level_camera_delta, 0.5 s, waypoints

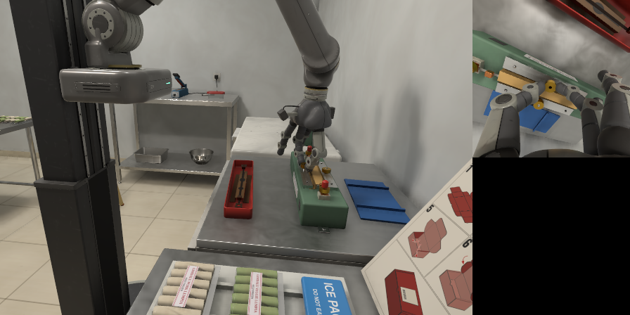R 203 264 782, -2 100 7, -31 -7 95, 19, tips 0 -24 175, 30 95 176, 0 18 177, -30 99 175. Base. Camera 366, 1 32 95, 100 -3 0

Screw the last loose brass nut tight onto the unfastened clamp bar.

R500507501500548500486t500506498i500500500m500495499r500500500 B500500500
